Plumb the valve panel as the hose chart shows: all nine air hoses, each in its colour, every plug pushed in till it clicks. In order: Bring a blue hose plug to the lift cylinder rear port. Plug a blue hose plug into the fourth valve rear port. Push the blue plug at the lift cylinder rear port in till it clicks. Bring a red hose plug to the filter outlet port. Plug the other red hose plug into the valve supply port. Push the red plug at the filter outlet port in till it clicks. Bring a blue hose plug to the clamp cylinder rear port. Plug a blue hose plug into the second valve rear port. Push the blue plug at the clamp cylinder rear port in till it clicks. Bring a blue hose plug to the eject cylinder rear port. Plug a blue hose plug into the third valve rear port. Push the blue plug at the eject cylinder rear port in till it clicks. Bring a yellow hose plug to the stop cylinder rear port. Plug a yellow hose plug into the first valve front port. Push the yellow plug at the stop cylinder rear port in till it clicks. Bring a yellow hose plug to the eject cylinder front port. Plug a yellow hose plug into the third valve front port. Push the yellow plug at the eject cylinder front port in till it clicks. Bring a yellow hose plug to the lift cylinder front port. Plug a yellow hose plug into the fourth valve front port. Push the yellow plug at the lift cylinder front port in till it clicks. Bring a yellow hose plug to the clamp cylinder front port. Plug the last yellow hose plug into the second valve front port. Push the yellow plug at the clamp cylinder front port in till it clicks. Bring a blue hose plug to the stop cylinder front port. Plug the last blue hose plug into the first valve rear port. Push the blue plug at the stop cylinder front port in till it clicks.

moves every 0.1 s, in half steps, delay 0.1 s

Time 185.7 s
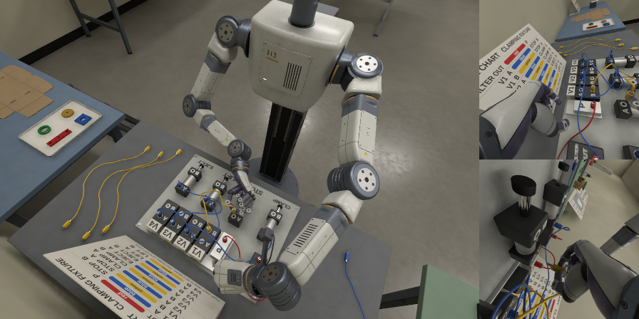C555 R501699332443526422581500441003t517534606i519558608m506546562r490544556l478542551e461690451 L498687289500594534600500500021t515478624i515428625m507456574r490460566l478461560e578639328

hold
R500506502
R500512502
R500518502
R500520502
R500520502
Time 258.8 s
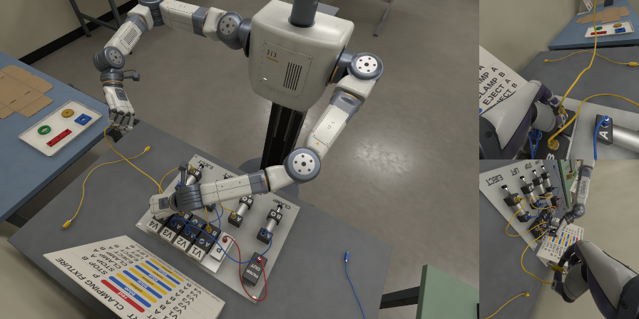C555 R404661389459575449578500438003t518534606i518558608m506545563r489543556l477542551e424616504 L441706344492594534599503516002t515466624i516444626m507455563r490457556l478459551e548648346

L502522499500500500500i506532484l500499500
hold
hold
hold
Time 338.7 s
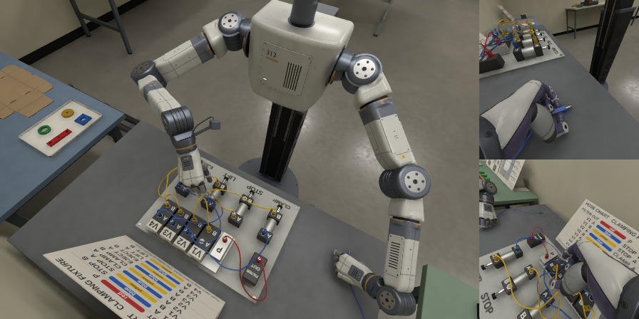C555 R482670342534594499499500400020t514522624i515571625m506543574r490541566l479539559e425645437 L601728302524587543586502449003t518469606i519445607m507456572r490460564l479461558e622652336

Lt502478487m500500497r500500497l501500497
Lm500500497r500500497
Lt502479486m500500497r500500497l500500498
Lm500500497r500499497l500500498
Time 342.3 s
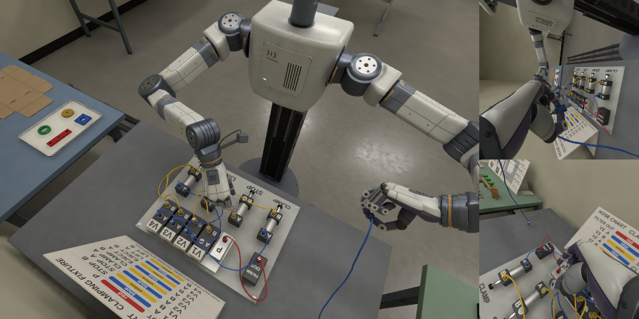C555 R500671331534594500499500400020t514522624i515571625m506543574r490541566l479539559e435647420 L573630301441578478544509411003t519467607i518444609m507454562r490456555l478458550e655622347

L481464510487508517500
L477462511488508515500e499492498
L472458513488506514500
L466454518489506512500
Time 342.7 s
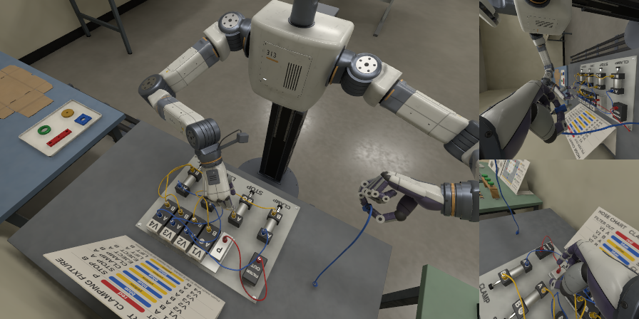C555 R500671331534594500499500400020t514522624i515571625m506543574r490541566l479539559e435646420 L569623303432569476539506408003t519467607i518444609m507454562r490456555l478458550e655621347

L459448525491506512500
L451442529491506510500
L449440530494504509500
L447438532494502509500
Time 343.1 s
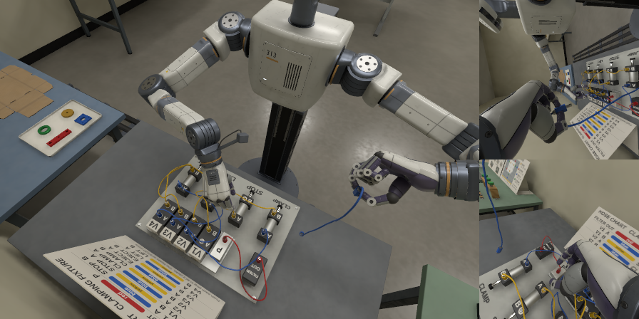C555 R500671331534594500499500400020t514522624i515571625m506543574r490541566l479539559e435646420 L560611308426561474535501406003t519467607i518444609m507454562r490456555l478458550e652621344

L447436532496502507500
L448434532497502505500
L449432530e455478468
L451434529e452470469
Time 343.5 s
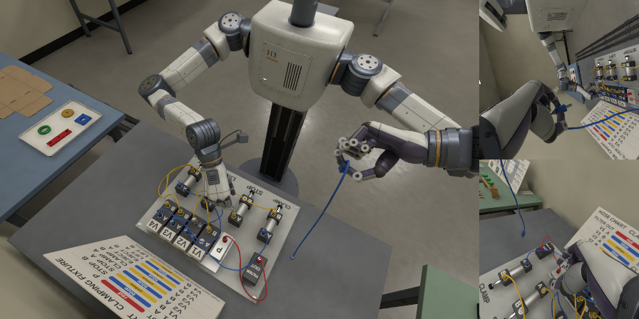C555 R500671331534594500499500400020t514522624i515571625m506543574r490541566l479539559e435646420 L549597315423558473533500406003t519467607i518444609m507454562r490456555l478458550e644619338

Re498496501 L451432529e448466470
L451430529
L451432529
L454434527
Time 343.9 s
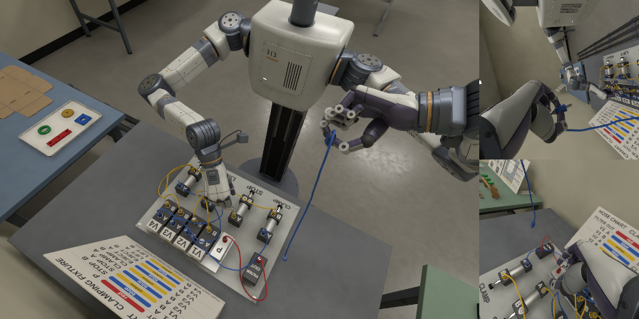C555 R500671331534594500499500400020t514522624i515571625m506543574r490541566l479539559e435646420 L539583321423558473533500406003t519467607i518444609m507454562r490456555l478458550e634613332

L461444523
L470456519
L480468513
L488482507
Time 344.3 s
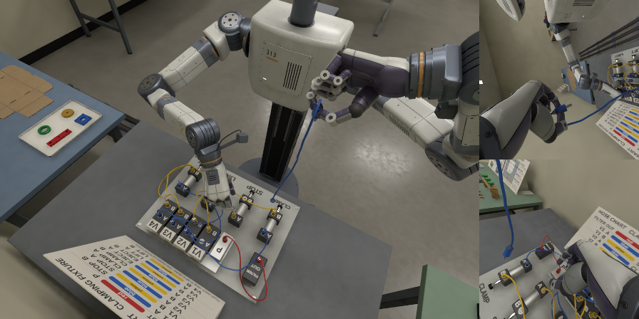C555 R500671331534594500499500400020t514522624i515571625m506543574r490541566l479539559e435646420 L531573325423558473533500406003t519467607i518444609m507454562r490456555l478458550e623605328

hold
hold
hold
hold
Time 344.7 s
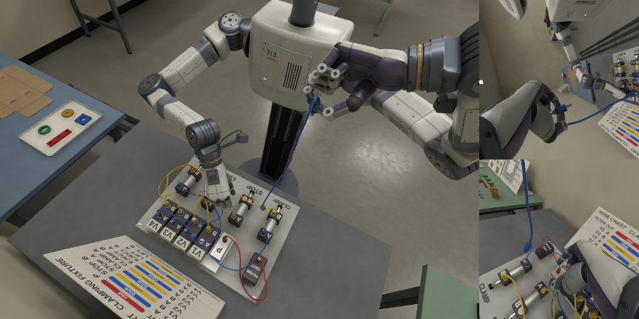C555 R500671331534594500499500400020t514522624i515571625m506543574r490541566l479539559e435646420 L530571326423557473533500406003t519467607i518444609m507454562r490456555l478458550e621604327

hold
Lt499491493m500501500r500500501l500500501
hold
hold
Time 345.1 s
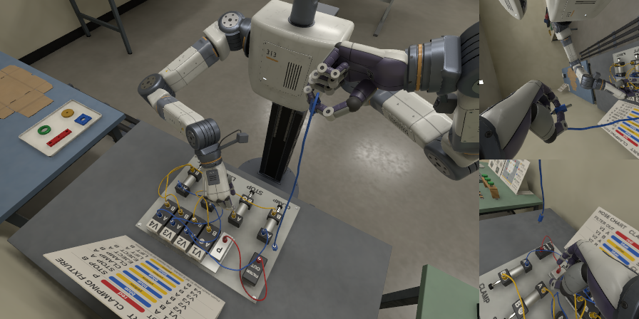C555 R500671331534594500499500400020t514522624i515571625m506543574r490541566l479539559e435646420 L530571326423557473533500406003t518467607i518444609m507455562r490457556l478458551e621604327

hold
hold
hold
hold
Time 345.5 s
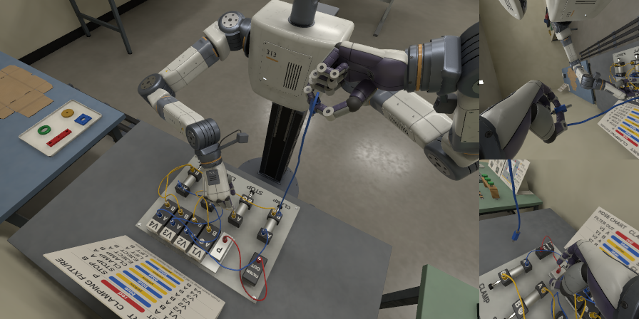C555 R500671331534594500499500400020t514522624i515571625m506543574r490541566l479539559e435646420 L530571326423557473533500406003t518467607i518444609m507455562r490457556l478458551e621604327

hold
hold
hold
hold
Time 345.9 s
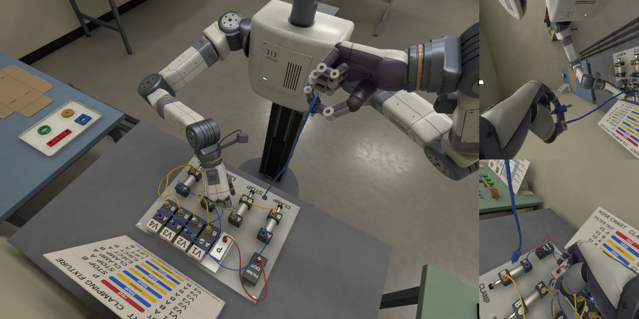C555 R500671331534594500499500400020t514522624i515571625m506543574r490541566l479539559e435646420 L530571326423557473533500406003t518467607i518444609m507455562r490457556l478458551e621604327

hold
hold
hold
hold
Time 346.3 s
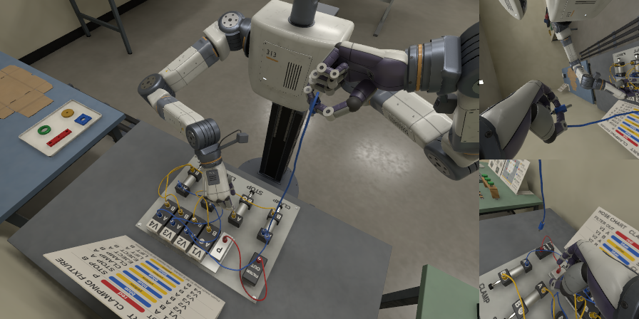C555 R500671331534594500499500400020t514522624i515571625m506543574r490541566l479539559e435646420 L530571326423557473533500406003t518467607i518444609m507455562r490457556l478458551e621604327

hold
hold
hold
hold
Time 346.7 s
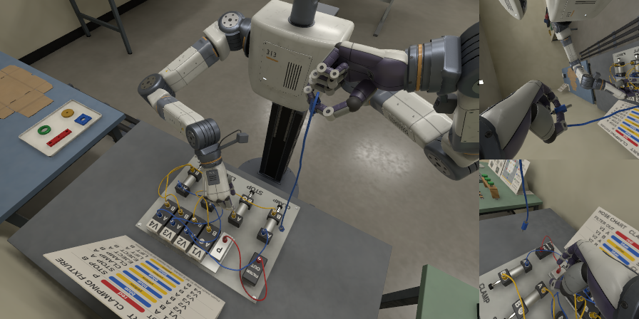C555 R500671331534594500499500400020t514522624i515571625m506543574r490541566l479539559e435646420 L530571326423557473533500406003t518467607i518444609m507455562r490457556l478458551e621604327

hold
hold
hold
hold
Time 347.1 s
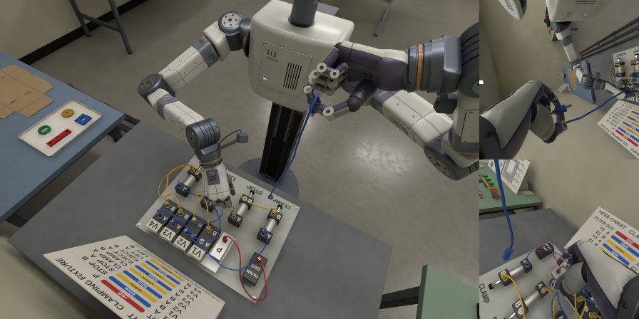C555 R500671331534594500499500400020t514522624i515571625m506543574r490541566l479539559e435646420 L530571326423557473533500406003t518467607i518444609m507455562r490457556l478458551e621604327

hold
hold
hold
hold
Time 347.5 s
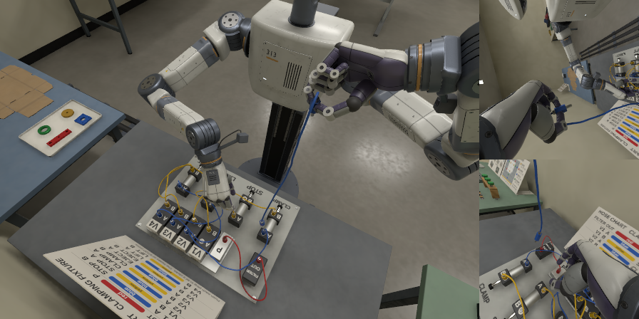C555 R500671331534594500499500400020t514522624i515571625m506543574r490541566l479539559e435646420 L530571326423557473533500406003t518467607i518444609m507455562r490457556l478458551e621604327

hold
hold
hold
hold
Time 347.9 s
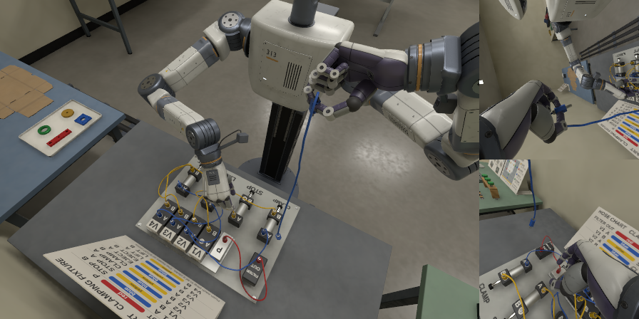C555 R500671331534594500499500400020t514522624i515571625m506543574r490541566l479539559e435646420 L530571326423557473533500406003t518467607i518444609m507455562r490457556l478458551e621604327

hold
hold
hold
hold
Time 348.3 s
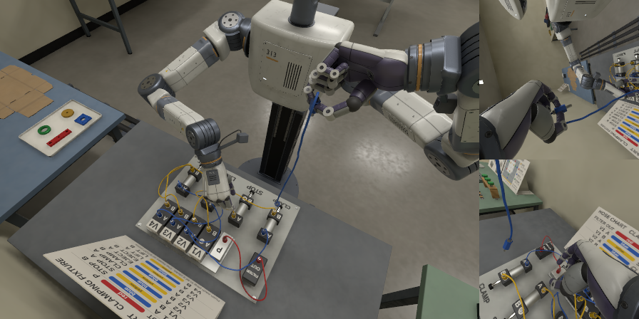C555 R500671331534594500499500400020t514522624i515571625m506543574r490541566l479539559e435646420 L530571326423557473533500406003t518467607i518444609m507455562r490457556l478458551e621604327

hold
hold
hold
hold
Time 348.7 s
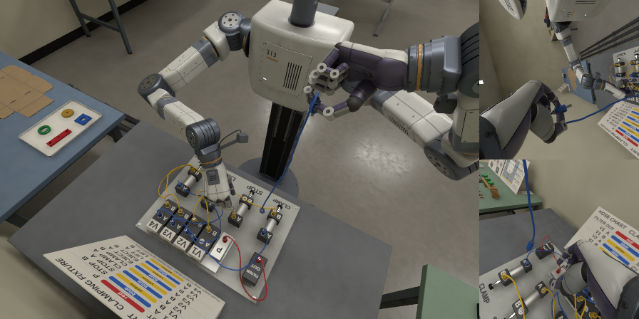C555 R500671331534594500499500400020t514522624i515571625m506543574r490541566l479539559e435646420 L530571326423557473533500406003t518467607i518444609m507455562r490457556l478458551e621604327

hold
Li502513494
hold
hold
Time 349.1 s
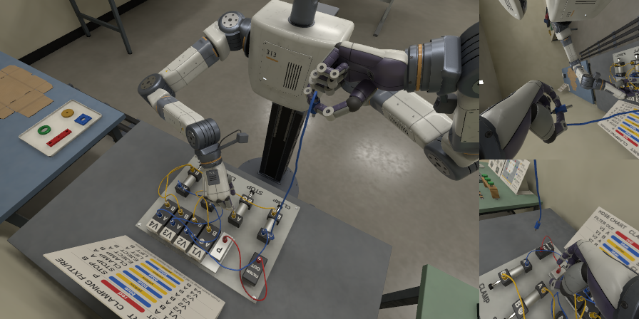C555 R500671331534594500499500400020t514522624i515571625m506543574r490541566l479539559e435646420 L530571326423557473533500406002t517467607i522444609m507455562r490457556l478458551e621604327

hold
hold
hold
hold
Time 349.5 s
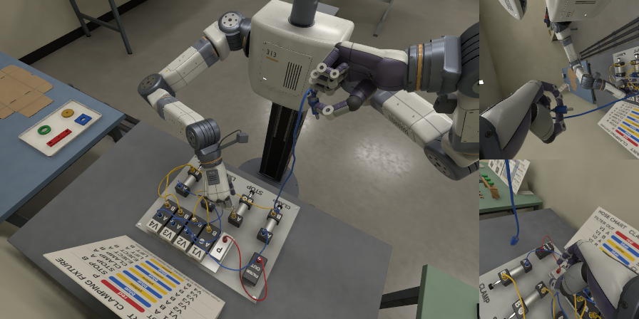C555 R500671331534594500499500400020t514522624i515571625m506543574r490541566l479539559e435646420 L530571326423557473533500406002t516466607i525445609m507455562r490457556l478458551e621604327

Lt503491492
hold
hold
Lt504491492
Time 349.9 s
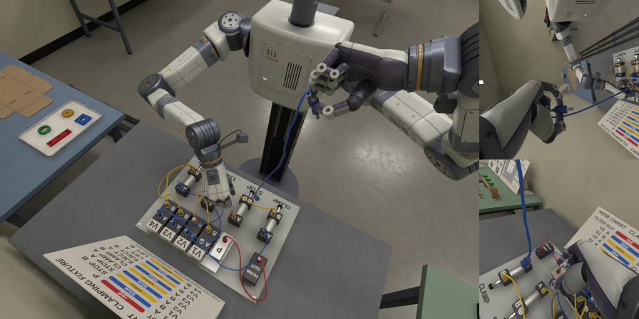C555 R500671331534594500499500400020t514522624i515571625m506543574r490541566l479539559e435646420 L530571326423557473533500406002t516466607i525445609m507455562r490457556l478458551e621604327

hold
hold
hold
Lt504491492i497513492
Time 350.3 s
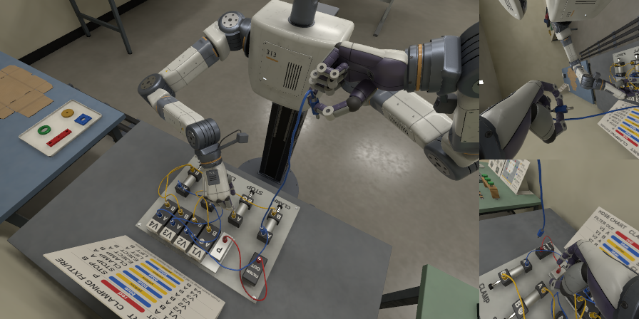C555 R500671331534594500499500400020t514522624i515571625m506543574r490541566l479539559e435646420 L530571326423557473533500406002t517467607i525444609m507455562r490457556l478458551e621604327

hold
hold
Li502511495
hold
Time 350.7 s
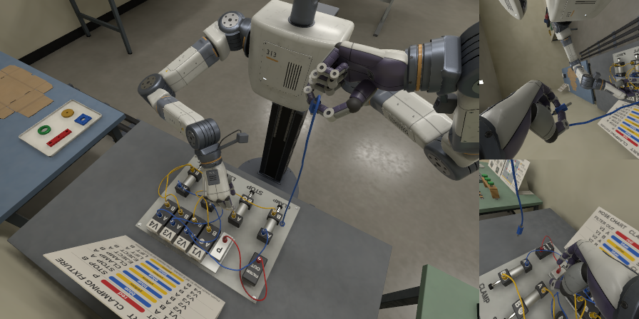C555 R500671331534594500499500400020t514522624i515571625m506543574r490541566l479539559e435646420 L530571326423557473533500406002t522467606i518444609m507455562r490457556l478458551e621604327

hold
Lt499492494i503513492
hold
hold
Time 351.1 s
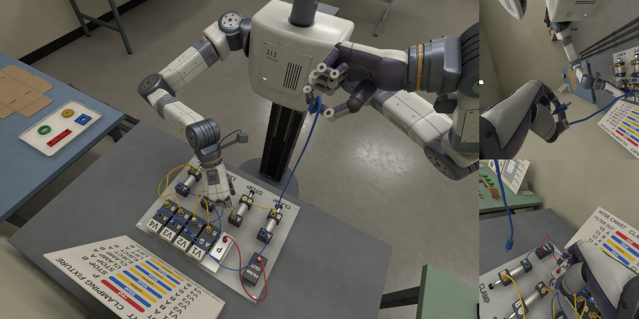C555 R500671331534594500499500400020t514522624i515571625m506543574r490541566l479539559e435646420 L530571326423557473533500406002t522466605i518443610m507455562r490457556l478458551e621604327

hold
Lt498492495i503514492
hold
hold
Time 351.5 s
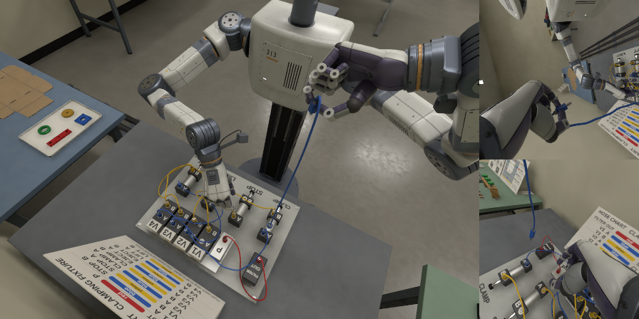C555 R500671331534594500499500400020t514522624i515571625m506543574r490541566l479539559e435646420 L530571326423557473533500406002t522466606i518443610m507455562r490457556l478458551e621604327

hold
hold
Lt497492495i503514491
hold
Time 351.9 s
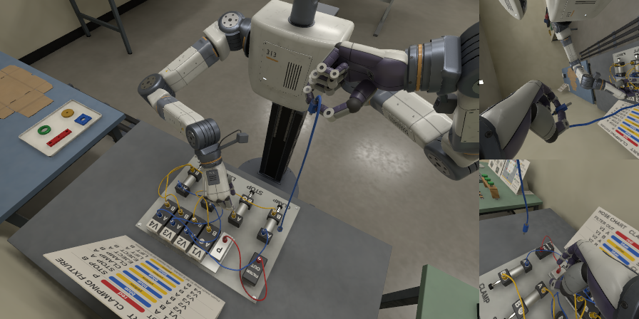C555 R500671331534594500499500400020t514522624i515571625m506543574r490541566l479539559e435646420 L530571326423557473533500406002t522466606i518443610m507455562r490457556l478458551e621604327

hold
hold
hold
hold
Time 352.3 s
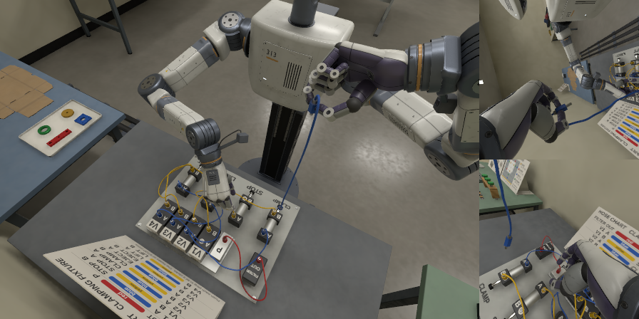C555 R500671331534594500499500400020t514522624i515571625m506543574r490541566l479539559e435646420 L530571326423557473533500406003t521466606i518443610m507455562r490457556l478458551e621604327

hold
hold
hold
Lt497493495i503515490
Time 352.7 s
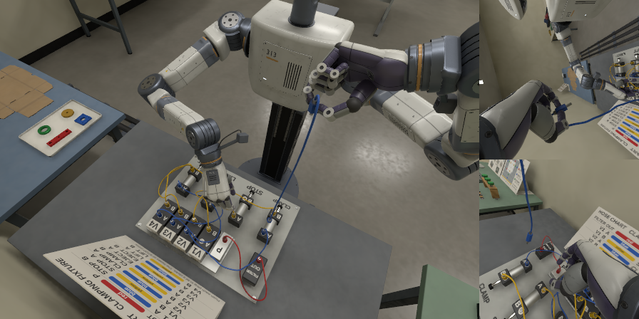C555 R500671331534594500499500400020t514522624i515571625m506543574r490541566l479539559e435646420 L530571326423557473533500406003t521466606i519443610m507455562r490457556l478458551e621604327

hold
hold
hold
hold
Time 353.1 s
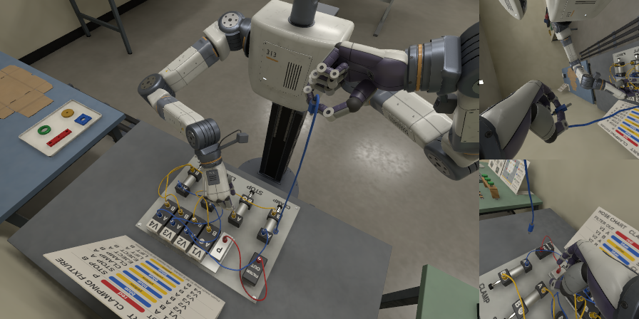C555 R500671331534594500499500400020t514522624i515571625m506543574r490541566l479539559e435646420 L530571326423557473533500406002t520467606i518443610m507455562r490457556l478458551e621604327

hold
hold
hold
hold
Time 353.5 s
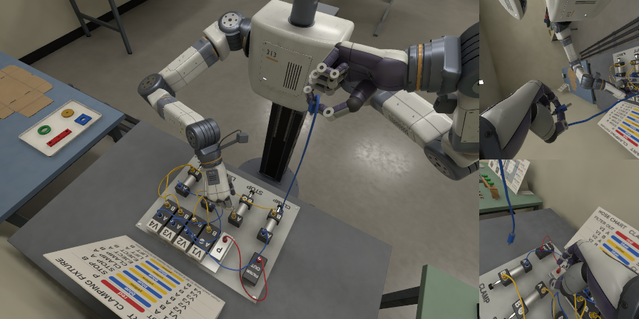C555 R500671331534594500499500400020t514522624i515571625m506543574r490541566l479539559e435646420 L530571326423557473533500406002t520467606i518443610m507455562r490457556l478458551e621604327

hold
hold
hold
hold
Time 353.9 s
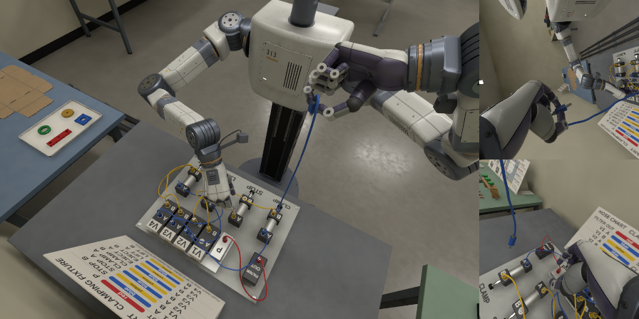C555 R500671331534594500499500400020t514522624i515571625m506543574r490541566l479539559e435646420 L530571326423557473533500406002t520467606i518443610m507455562r490457556l478458551e621604327

hold
hold
hold
hold
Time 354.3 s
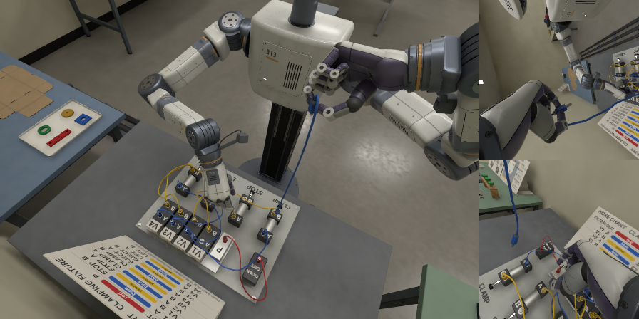C555 R500671331534594500499500400020t514522624i515571625m506543574r490541566l479539559e435646420 L530571326423557473533500406002t520467606i518443610m507455562r490457556l478458551e621604327

Lt496493495i503515490
hold
hold
hold
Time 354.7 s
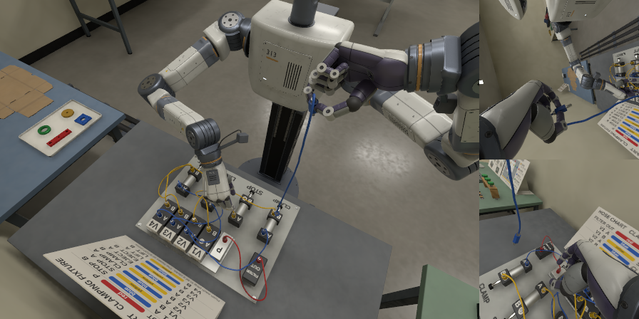C555 R500671331534594500499500400020t514522624i515571625m506543574r490541566l479539559e435646420 L530571326423557473533500406002t518467606i519444609m507455562r490457556l478458551e621604327

hold
hold
hold
hold
